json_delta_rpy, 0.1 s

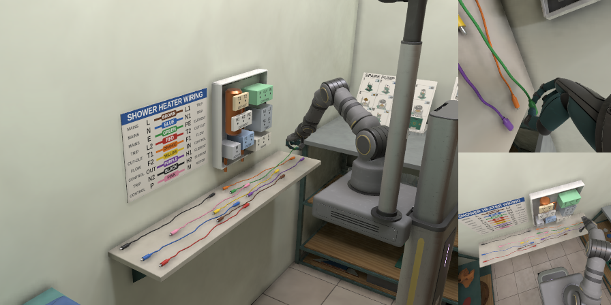R 562 -344 61, 2 -49 -87, 100 -1 3, 2, tips 14 29 90, 18 48 92, 6 38 53. Base. Camera -471 1410 835, 59 -72 -37, -77 -63 1

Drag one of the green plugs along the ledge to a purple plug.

{"arm": {"position": {"x": -11.8, "y": -2.8, "z": -10.9}, "rotation": {"roll": -1.2, "pitch": 0.0, "yaw": 0.8}, "grip": 0.00}}
